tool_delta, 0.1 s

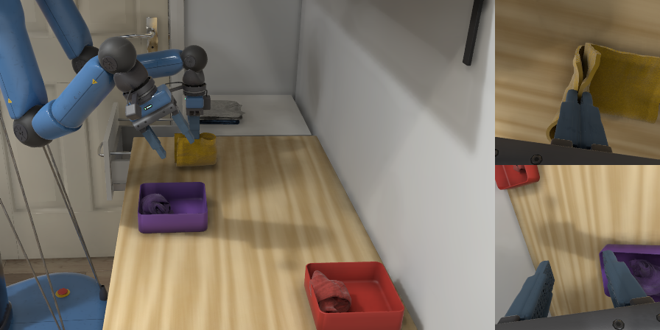R -136 533 1217, 50 87 5, -86 50 -9, 59. L -131 700 1675, 1 100 -5, -11 5 99, 4. Base. Camera 1590, 1 43 90, 100 -3 0

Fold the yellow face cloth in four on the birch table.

R500500500 L500520495508500500496 B500500500
